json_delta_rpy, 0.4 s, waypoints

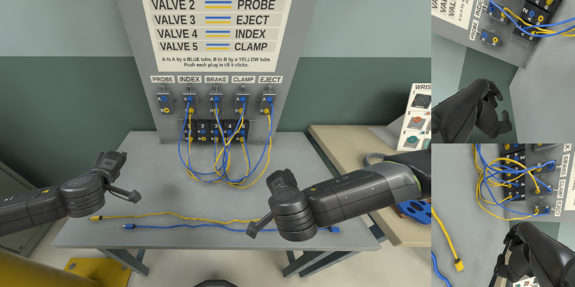R 381 -226 117, 21 -65 -73, 95 30 1, 13, tips 17 27 106, 17 67 108, 7 43 74, -10 40 66, -21 39 59. L 468 353 124, 40 46 -79, -92 16 -37, 13, tips 17 -27 107, 18 -67 108, 7 -43 74, -10 -40 66, -21 -39 60. Base. Head 0 38. Camera 110 1 562, 75 0 -66, 0 -100 0

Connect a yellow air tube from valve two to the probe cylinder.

{"right": {"position": {"x": -0.1, "y": 0.0, "z": 0.5}, "grip": 0.14, "thumb": {"thumb_x": 0.0, "thumb_y": -0.1, "thumb_z": 0.0}, "index": {"index_x": -0.5, "index_y": 0.7, "index_z": 0.1}, "middle": {"middle_x": 0.0, "middle_y": 0.0, "middle_z": 0.1}, "ring": {"ring_x": -0.1, "ring_y": 0.2, "ring_z": -0.4}, "little": {"little_x": 0.3, "little_y": 0.0, "little_z": 0.0}}, "left": {"position": {"x": -87.2, "y": 65.5, "z": -19.6}, "rotation": {"roll": 17.3, "pitch": 16.9, "yaw": 19.9}, "grip": 0.14, "thumb": {"thumb_x": 0.2, "thumb_y": 0.8, "thumb_z": -0.6}, "index": {"index_x": 0.0, "index_y": 0.1, "index_z": 0.0}, "middle": {"middle_x": 0.0, "middle_y": 0.0, "middle_z": 0.1}, "ring": {"ring_x": -0.1, "ring_y": 0.2, "ring_z": 0.7}, "little": {"little_x": 0.2, "little_y": 0.0, "little_z": 0.6}}, "base": {"forward": 0.1, "left": 0.0, "turn_left": 0.0}}
